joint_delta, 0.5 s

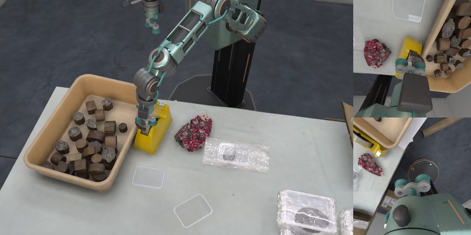R joints 151 -15 59 72 63 -71 -2, 449 90 325, 0 0 -100, 0 -100 0, 40. L joints 137 7 -9 76 -5 -54 34, 656 350 172, 11 0 -99, 65 -76 7, 0. Torso joints 522. Camera 994 1013 1115, -36 -51 -78, -81 58 0

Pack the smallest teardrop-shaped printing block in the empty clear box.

R500500499500500499500500 L472578463426561498570500
